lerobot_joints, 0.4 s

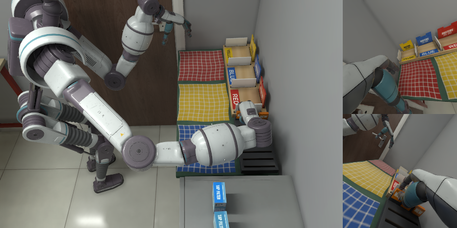R joints 66 64 -32 66 127 -74 -83, 735 -550 76, 17 35 -92, 40 83 39, 0, tips 26 72 143, 30 98 157, 7 50 80. L joints 55 -23 -16 122 -28 -115 1, 654 -28 202, 0 0 -100, -100 0 0, 119, tips 21 14 152, 30 -130 154, 6 -130 154. Torso joints 424. Base. Camera 192 -1179 1125, 20 59 -78, 91 -41 -8
{"right_j1.pos": 65.7, "right_j2.pos": 63.6, "right_j3.pos": -32.4, "right_j4.pos": 65.5, "right_j5.pos": 127.2, "right_j6.pos": -74.5, "right_j7.pos": -82.8, "right_grip.pos": 0, "right_thumb_x.pos": 26.3, "right_thumb_y.pos": 72.4, "right_thumb_z.pos": 143.5, "right_index_x.pos": 29.9, "right_index_y.pos": 98.4, "right_index_z.pos": 156.8, "right_middle_x.pos": 7.5, "right_middle_y.pos": 50.4, "right_middle_z.pos": 80.5, "left_j1.pos": 55.1, "left_j2.pos": -23.1, "left_j3.pos": -16.1, "left_j4.pos": 121.6, "left_j5.pos": -27.6, "left_j6.pos": -114.8, "left_j7.pos": 0.7, "left_grip.pos": 100, "left_thumb_x.pos": 21.4, "left_thumb_y.pos": 13.6, "left_thumb_z.pos": 151.9, "left_index_x.pos": 29.9, "left_index_y.pos": -129.6, "left_index_z.pos": 153.6, "left_middle_x.pos": 5.8, "left_middle_y.pos": -130.2, "left_middle_z.pos": 154.5, "t1.pos": 423.8, "forward.pos": 0.0, "left.pos": 0.0, "turn_left.pos": 0.0}

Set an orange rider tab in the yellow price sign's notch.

{"right_j1.pos": 66.4, "right_j2.pos": 64.1, "right_j3.pos": -32.4, "right_j4.pos": 66.4, "right_j5.pos": 126.5, "right_j6.pos": -74.6, "right_j7.pos": -81.6, "right_grip.pos": 0, "right_thumb_x.pos": 24.7, "right_thumb_y.pos": 77.4, "right_thumb_z.pos": 140.7, "right_index_x.pos": 30.0, "right_index_y.pos": 94.8, "right_index_z.pos": 156.7, "right_middle_x.pos": 7.5, "right_middle_y.pos": 50.3, "right_middle_z.pos": 80.8, "left_j1.pos": 55.1, "left_j2.pos": -23.1, "left_j3.pos": -16.1, "left_j4.pos": 121.6, "left_j5.pos": -27.6, "left_j6.pos": -114.8, "left_j7.pos": 0.7, "left_grip.pos": 100, "left_thumb_x.pos": 21.4, "left_thumb_y.pos": 13.6, "left_thumb_z.pos": 151.9, "left_index_x.pos": 29.9, "left_index_y.pos": -129.6, "left_index_z.pos": 153.6, "left_middle_x.pos": 5.8, "left_middle_y.pos": -130.2, "left_middle_z.pos": 154.5, "t1.pos": 423.8, "forward.pos": 0.0, "left.pos": 0.0, "turn_left.pos": 0.0}
